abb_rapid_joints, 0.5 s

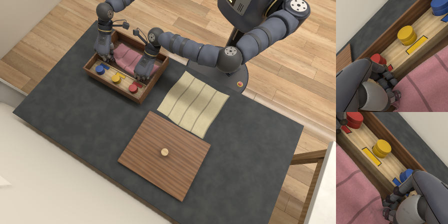R joints 72 26 -60 53 76 -62 -20, 730 -189 31, 0 0 -100, 79 62 0, 0, tips 15 33 124, 24 47 125, 7 50 125, -10 43 57, -22 42 52. L joints 90 6 -100 73 55 -79 92, 646 -10 30, 0 1 -100, -95 -32 0, 1, tips 19 -43 124, 23 -68 125, 6 -52 126, -10 -43 57, -22 -41 52. Torso joints 562. Base. Camera 813 449 870, -19 -26 -95, -83 56 1
T_ROB_R: MoveAbsJ [72.1,26.4,-59.9,52.8,75.8,-61.7,-20.0], vmax, fine, tool0;
T_ROB_R: g_MoveTo 0.3;
T_ROB_R: Set_thumb [14.8,33.3,124.2];
T_ROB_R: Set_index [23.7,47.3,124.7];
T_ROB_R: Set_middle [6.7,50.0,125.0];
T_ROB_R: Set_ring [-10.0,42.7,56.8];
T_ROB_R: Set_little [-22.1,41.5,51.7];
T_ROB_L: MoveAbsJ [89.6,6.2,-100.1,72.7,54.8,-79.5,91.9], vmax, fine, tool0;
T_ROB_L: g_MoveTo 1.4;
T_ROB_L: Set_thumb [19.0,-43.3,123.8];
T_ROB_L: Set_index [23.3,-67.8,124.8];
T_ROB_L: Set_middle [6.5,-51.7,126.0];
T_ROB_L: Set_ring [-10.4,-43.2,56.8];
T_ROB_L: Set_little [-21.8,-41.4,51.8];
Set_torso [561.9];
Set_base [0.0,0.0,0.0];

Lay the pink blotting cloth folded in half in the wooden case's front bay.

T_ROB_R: MoveAbsJ [74.9,27.1,-59.2,55.5,75.5,-65.5,-17.3], vmax, fine, tool0;
T_ROB_R: g_MoveTo 77.0;
T_ROB_R: Set_thumb [14.8,2.3,124.2];
T_ROB_R: Set_index [23.6,91.3,125.6];
T_ROB_R: Set_middle [5.9,98.7,123.6];
T_ROB_R: Set_ring [-9.9,41.0,63.5];
T_ROB_R: Set_little [-21.5,39.7,57.6];
T_ROB_L: MoveAbsJ [92.7,7.6,-97.5,74.9,56.9,-82.7,90.2], vmax, fine, tool0;
T_ROB_L: g_MoveTo 79.4;
T_ROB_L: Set_thumb [15.3,-1.6,124.7];
T_ROB_L: Set_index [23.9,-93.5,125.3];
T_ROB_L: Set_middle [5.8,-98.8,123.7];
T_ROB_L: Set_ring [-10.4,-40.2,65.8];
T_ROB_L: Set_little [-21.5,-39.1,57.5];
Set_base [-0.1,0.0,0.0];
